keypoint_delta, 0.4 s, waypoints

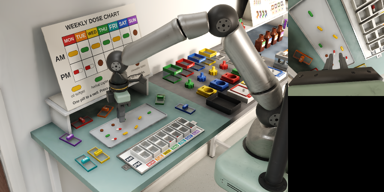R -91 699 1031, 1 100 -1, 35 -1 -94, 19. Base. Camera 1616, 0 51 86, 100 1 0

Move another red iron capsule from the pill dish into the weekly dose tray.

R490518505499500501498500501
